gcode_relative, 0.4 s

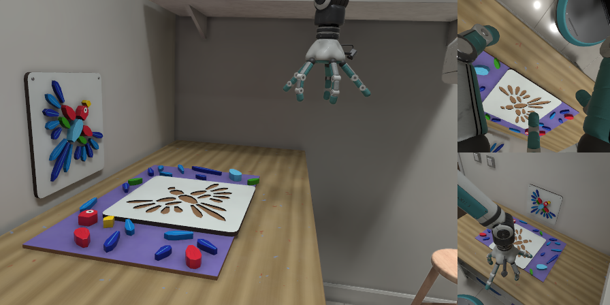R 430 -242 298, 0 0 -100, 0 100 0, 128, tips 0 -73 147, 113 -37 129, 42 58 147, -42 58 147, -113 -37 129. Base. Camera 230 726 350, 43 -87 -23, -89 -45 5

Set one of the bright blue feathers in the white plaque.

G91 G1 X41.9 Y64.9 Z-0.6 A0.0 B0.0 C0.0 S99.1
M100 (thumb) 0.0 9.2 0.1
M100 (middle) -8.3 -10.9 -0.1
M100 (ring) 8.3 -10.9 -0.1
